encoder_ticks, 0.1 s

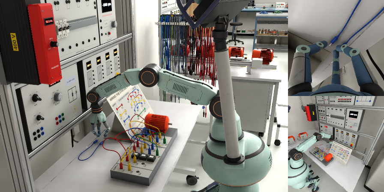R joints -2 55 54 -5 60 1, 646 12 69, 2 -6 -100, 100 6 1, 19, tips 0 -34 146, 7 4 146, -8 5 147. Torso joints 219. Base. Camera -141 1335 881, 33 -87 -36, -94 -34 -3
2021,2678,2657,1994,2733,2061,19,0,-34,146,7,4,146,-8,5,147,219,0,0,2048

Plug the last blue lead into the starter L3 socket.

2028,2691,2652,2011,2715,2075,19,0,-34,147,7,4,147,-9,5,147,219,0,0,2048
